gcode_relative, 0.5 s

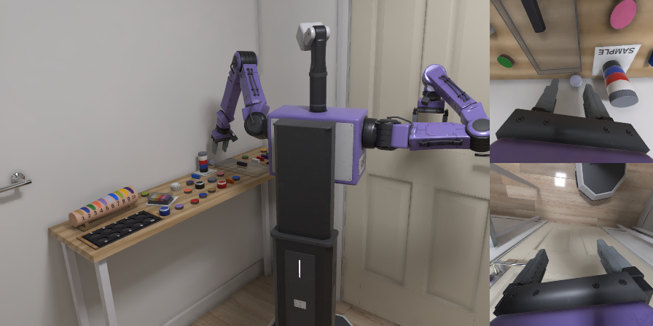R 321 -368 279, 0 0 -100, 0 100 0, 94. L 362 603 96, 22 34 -91, -84 54 0, 48. Base. Camera -1475 -447 756, 85 42 -33, 43 -90 -5

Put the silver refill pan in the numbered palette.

T2 G91 G1 X3.1 Y20.1 Z-32.0 A12.0 B-7.1 C8.8 S48.1
